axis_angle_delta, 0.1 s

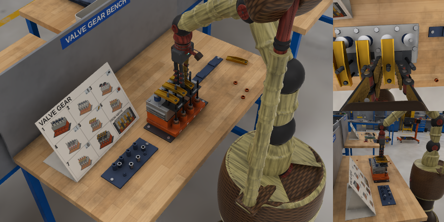R 528 -55 209, 1 -1 -100, 15 -99 1, 26. Base. Camera -424 941 1451, 50 -47 -72, -70 -71 -2

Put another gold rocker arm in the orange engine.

position: -0.1 0.0 -0.1; gripper: 3.9
base: 0.0 0.0 0.0
